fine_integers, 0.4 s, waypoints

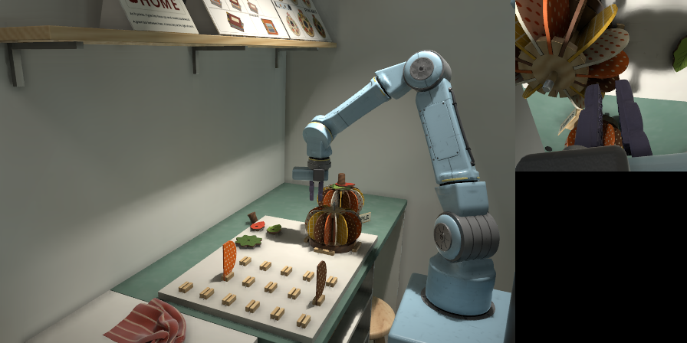R 469 -122 164, -1 1 -100, 95 32 0, 13. Base. Camera 47 1084 581, 45 -86 -26, -89 -46 0
46909,-12172,16380,-18224,-25458,-58,1299,0,0,0

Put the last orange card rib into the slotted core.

52348,1555,16334,-20108,-24122,23,1299,-3,10,0
